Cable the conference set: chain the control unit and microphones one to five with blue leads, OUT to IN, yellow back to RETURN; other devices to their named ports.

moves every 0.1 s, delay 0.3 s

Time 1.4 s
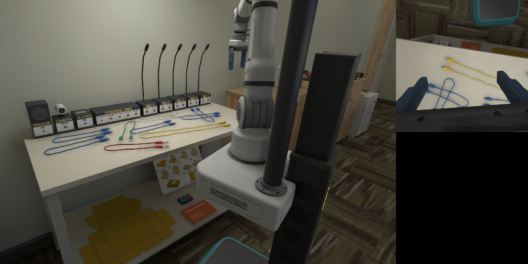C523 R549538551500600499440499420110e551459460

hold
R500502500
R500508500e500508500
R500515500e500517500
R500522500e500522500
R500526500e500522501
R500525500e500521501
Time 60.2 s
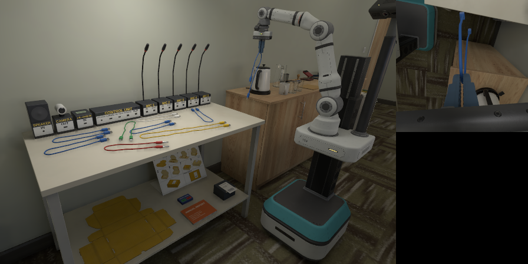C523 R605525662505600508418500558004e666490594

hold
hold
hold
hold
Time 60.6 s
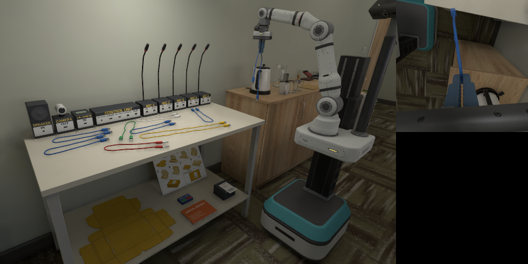C523 R605525662505600508418500558004e666490594

hold
hold
hold
hold
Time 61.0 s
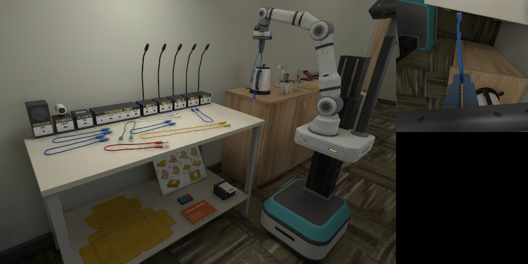C523 R605525662505600508418500558004e666490594

hold
hold
hold
hold
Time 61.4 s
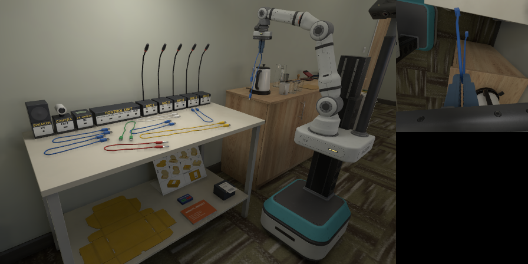C523 R605525662505600508418500558004e666490594

hold
hold
R497499500
R494499500501501501500
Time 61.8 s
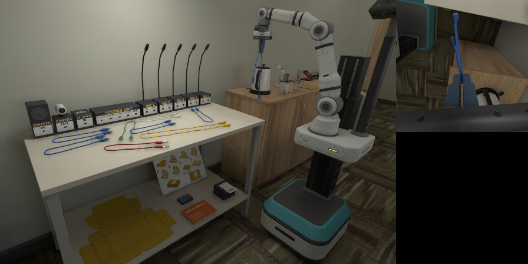C523 R605525662505600508418500558004e666490594

R489500500501502501500
R484500499501502502500
R478500499502503503500
R474498499502504504500
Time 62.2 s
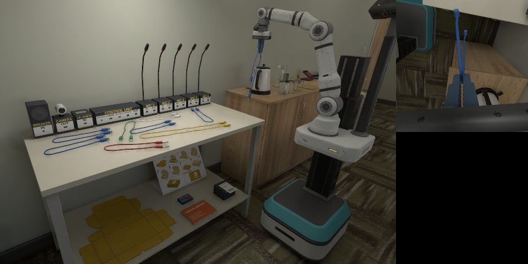C523 R602525662504599509419498559004e664490594

R469498499502504505500
R463499500503505506500
R458500499503505507500
R454499498504505508500
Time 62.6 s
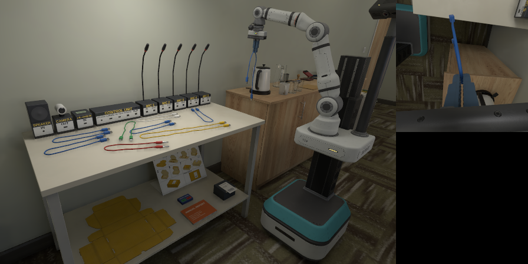C523 R591525662500599511423493563004e659492596

R450500497504506509500
R449500496504506510500
R449501495504504511500
R451503493504504510500
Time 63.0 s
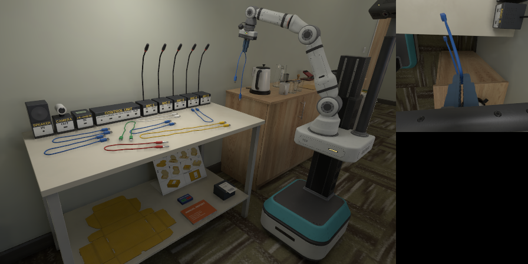C523 R569525660489598518431479569004e649497599

R454507489503504509500
R458511487502503507500
R466514484501502504500
R473518482500501501500
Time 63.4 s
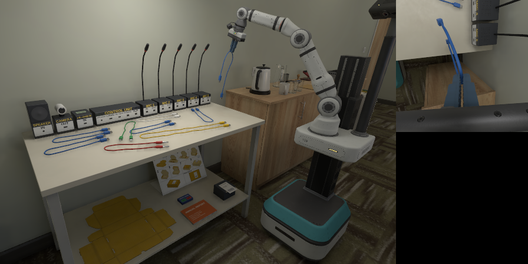C523 R548527656477594523439467572004e640501599

R480523480499501498500
R487527478497500496500
R494531476496500494500
R501534474495500492500
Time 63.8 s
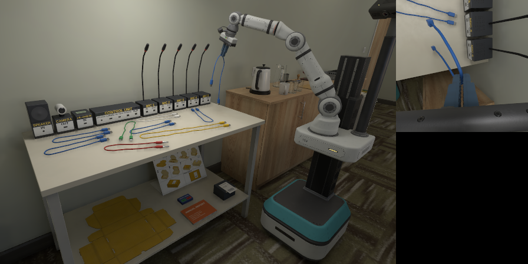C523 R538536648478595524440467573004e633505597

R508537473495501490500
R514538472495501489500
R518539473495500490500
R519540473495500491500
